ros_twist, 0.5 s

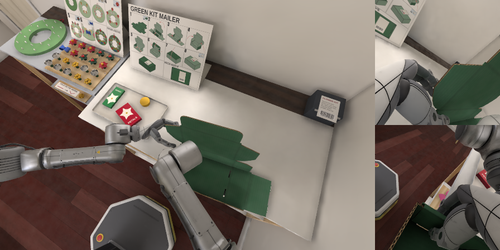R 496 -142 30, 1 -23 -97, -6 97 -23, 4, tips 17 41 132, 24 60 134, 6 62 134, -11 65 130. L 594 -107 101, -3 -97 -23, -100 1 9, 45, tips 13 -20 135, 25 -81 135, 7 -81 135, -11 -82 131. Base. Camera 428 -275 728, 34 23 -91, 47 -88 -4

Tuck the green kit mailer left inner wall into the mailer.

right_twist: {linear: {x: 0.000, y: -0.003, z: -0.012}, angular: {x: 0.59, y: 0.04, z: 0.01}}
right_gripper: {position: 0.000}
right_thumb: {thumb_x: -0.003, thumb_y: 0.002, thumb_z: 0.000}
right_index: {index_x: 0.000, index_y: -0.002, index_z: -0.001}
right_middle: {middle_x: 0.000, middle_y: -0.002, middle_z: -0.001}
right_ring: {ring_x: 0.000, ring_y: -0.006, ring_z: -0.001}
left_twist: {linear: {x: 0.000, y: -0.001, z: 0.000}, angular: {x: 0.00, y: 0.00, z: 0.00}}
left_gripper: {position: 0.046}
left_thumb: {thumb_x: 0.000, thumb_y: 0.000, thumb_z: 0.000}
left_index: {index_x: 0.000, index_y: 0.000, index_z: 0.000}
left_middle: {middle_x: 0.000, middle_y: 0.000, middle_z: 0.000}
left_ring: {ring_x: 0.000, ring_y: 0.000, ring_z: 0.000}
cmd_vel: {linear: {x: 0.000, y: 0.000}, angular: {z: 0.000}}
